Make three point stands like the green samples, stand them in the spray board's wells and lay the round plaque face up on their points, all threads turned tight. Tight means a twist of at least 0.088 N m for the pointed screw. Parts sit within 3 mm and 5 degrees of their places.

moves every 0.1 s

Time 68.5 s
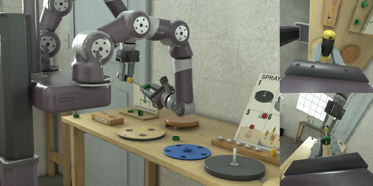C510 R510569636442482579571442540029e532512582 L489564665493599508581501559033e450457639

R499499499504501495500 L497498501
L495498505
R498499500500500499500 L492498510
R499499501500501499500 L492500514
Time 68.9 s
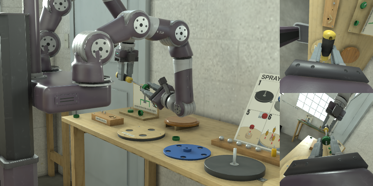C510 R510568636442482579569438537029e532511582 L488563667494599509581500559033e449457640

R500501506499504497500 L495508518499500499500
R502503512499508494500 L502518520
R504505521497513490500 L511531521499500498500
R507508528495519486500 L518541522498500498500
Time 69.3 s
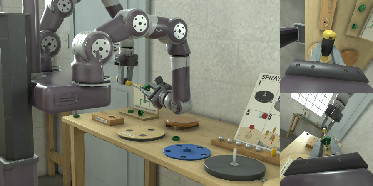C510 R511570641450488586567433531029e530509584 L489571675495600507581500559033e453462647

R510510533493524481500 L523548522497500497500
R513512534491526478500 L525550522497499496500
R515512529489527476500 L523551520
R517512522486526475500 L521552518499500497500
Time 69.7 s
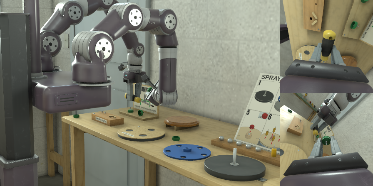C510 R516575655483510598553417518029e520501592 L499592685497600502581501559033e465481659

R518510513484525475500 L516551513499500497500
R518509506482524476500 L511548509499500498500
R516510500480522479500 L506539504
R514512497478518483500 L502529500
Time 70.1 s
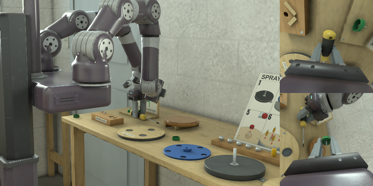C510 R524580659523534591530408527029e506492599 L504612690499600500581501559033e471499665

R511515496475513490500 L500517498
R507519496473509498500 L500508498500500499500
R503521496472505506500 L500502499
R499524495471502511500
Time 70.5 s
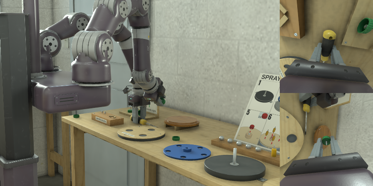C510 R528588658536563569530422555029e498485601 L505617690500600500581500559033e472503666

R496523491471500514500
R494521487471500515500
R492518483471500515500
R490516481471500515500
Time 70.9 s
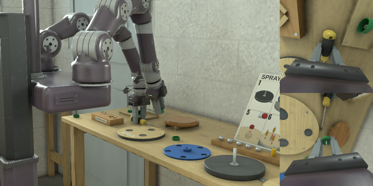C510 R525598654519591536543459581029e499484603 L505617690500600500581500559033e472503666

R490513481473500514500
R491510483478500512500
R493506486484500509500
R495504490489500506500
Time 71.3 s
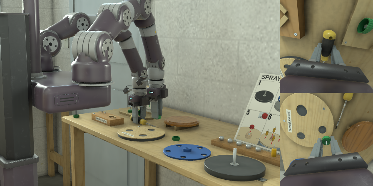C510 R522602647502600505547495588029e500489606 L505617690500600500581500559033e472503666

hold
hold
hold
L500501499500500500515
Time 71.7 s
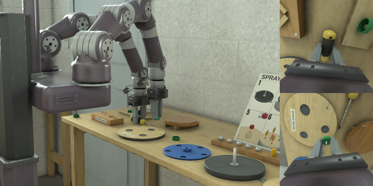C510 R521603646500600500547500588029e501491607 L505617690500600500581500559033e472503666

hold
hold
hold
R497503499 L499496498
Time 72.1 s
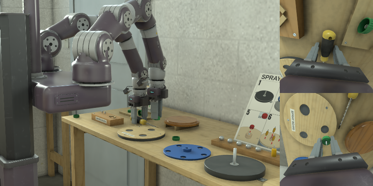C510 R521603646500600500547500588029e501491607 L505617690500600500581500559048e472504666

R492509501 L499492498
R489516503 L496486500
R487520505 L491480503
R489520503 L480478507
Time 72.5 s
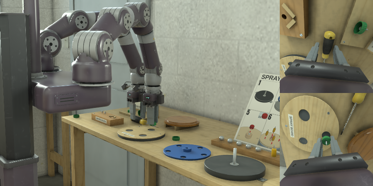C510 R517610648500600500547500588029e499495610 L502611691500600500581500559048e470499665

R494516501500500500500 L466478511
R498511499 L453481515
R500507499 L445485518
R500503499 L440491520
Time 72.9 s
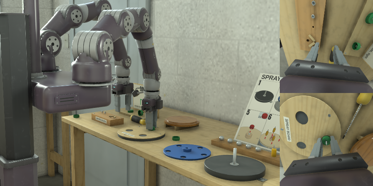C510 R516615648500600500547500588029e499500612 L482604698501600500581499559048e459488670

L438496521
L437498521
L437499521
L437501521
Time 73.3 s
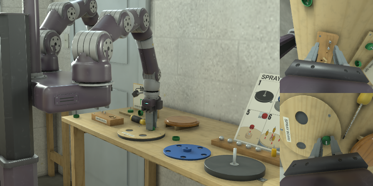C510 R516615648500600500547500588029e499500612 L456604708501600500581499559048e443485679

L438503521
R500500499 L440506520
L445510519500500500500
L455510515
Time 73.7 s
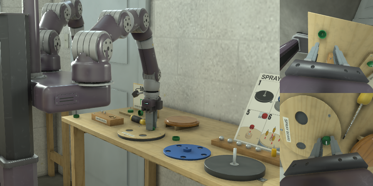C510 R516615648500600500547500588029e499500612 L432607717501600499581499559048e427487686

L468508510
L482504505
L492502501501500501500
R500499498
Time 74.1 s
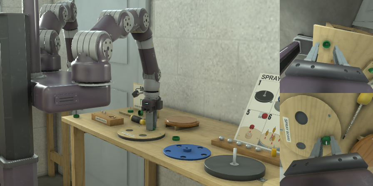C510 R516615648500600500547500588029e499500612 L425609719501600500581500559048e421490689

L499499499
hold
hold
hold
L501498498
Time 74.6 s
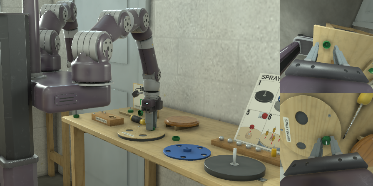C510 R516615648500600500547500588029e499500612 L425609719500600500581500559048e421490689

hold
hold
hold
R500499499500500500520
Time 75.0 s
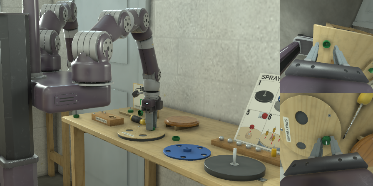C510 R516615648500600500547500588029e499500612 L425609719500600500581500559048e421489688

hold
hold
hold
R499497498 L500499499
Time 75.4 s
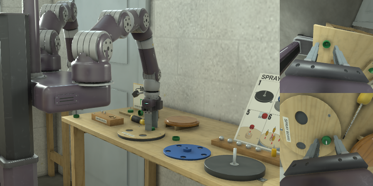C510 R516615648500600500547500588049e499500612 L425609719500600500581500559048e421489688

R499490498 L500503499
R500480499 L500507499
R500465499 L500511498
R500455499 L500513498
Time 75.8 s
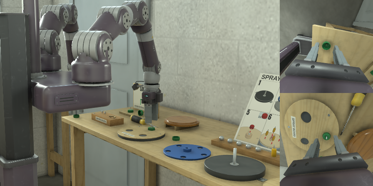C510 R516605648500600500547500588049e498494610 L425613719500600500581500559048e421492690

R499453499 L500512499
R499460498 L500508499
R500476498 L500503499
hold
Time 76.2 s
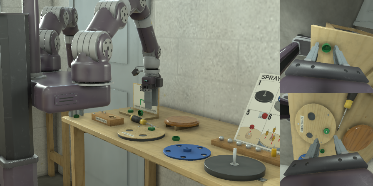C510 R516591648500600500547500588049e496483605 L425616719500600500581500559048e421496691

L500499499
hold
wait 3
R500499498
hold
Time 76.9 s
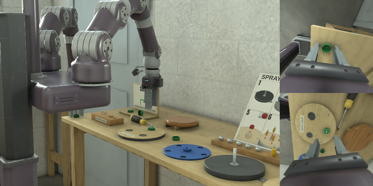C510 R516592648500600500547500588049e496483605 L426616719500600500581500559048e421496691

hold
hold
L500499499500500500476
hold
hold
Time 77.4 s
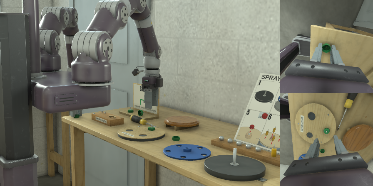C510 R516592648500600500547500588049e496483605 L426616719500600500581500559029e421496691

hold
R501499495500496500500 L500496498
R504499489500490500500 L502492497500500500493
R508499479500479500500 L507485494500500500504
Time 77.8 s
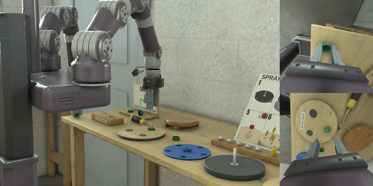C510 R517592645500600500537500593049e497482604 L426614719500600500581500559029e421494690

R512498469500467500500 L514478488
R516499460500457500500 L523474481
R519499454500449500500 L533473474500500500500
R520499451500445500500 L541477469
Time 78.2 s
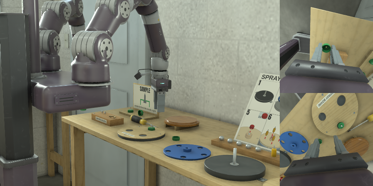C510 R524591629500600500472500596049e502477597 L438604710500600501581500559029e428485684

R520498450500445499500 L545483465
R520498449499444499500e508493485 L548488463e535486480
R520498450499444499500 L549491462
R521499451499444500500 L547493464
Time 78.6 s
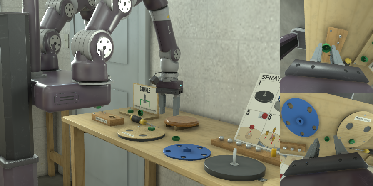C510 R533591608500600501411500545049e508472586 L458599695500600501581500559029e442478674

R521499449499444500500 L544494466
R519499452499447499500 L535494473
R517498456499452499500 L524496480
R513499465499461499500 L513498489
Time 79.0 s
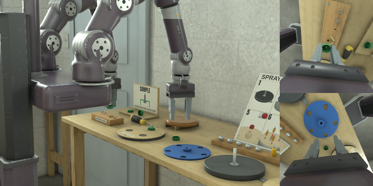C510 R541591589500600501404500474049e515470574 L471597685500600500581500559029e452476666

R510498476499472499500 L505499495500500500500
R506499486499483500500
R502499494499493500500
hold
